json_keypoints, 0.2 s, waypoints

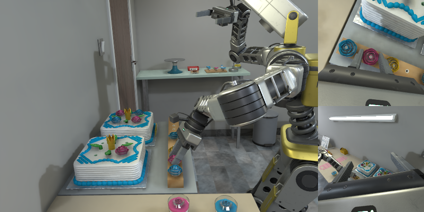R 353 -71 1360, 57 82 -9, 80 -53 27, 110. L 383 317 901, 46 27 -85, 50 -87 0, 43. Base. Camera 114 1044 1344, 38 -87 -31, -92 -38 -5
{"right": {"points": [284.8, -168.5, 1370.9, 301.2, -36.0, 1342.8, 405.6, -105.3, 1377.5]}, "left": {"points": [327.6, 284.8, 1002.9, 398.3, 289.3, 901.1, 366.9, 344.0, 901.2]}, "base": [0.0, 0.0, 0.000]}

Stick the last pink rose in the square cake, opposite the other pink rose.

{"left": {"points": [327.6, 284.8, 1003.5, 397.6, 290.6, 901.6, 367.6, 342.7, 901.7]}}
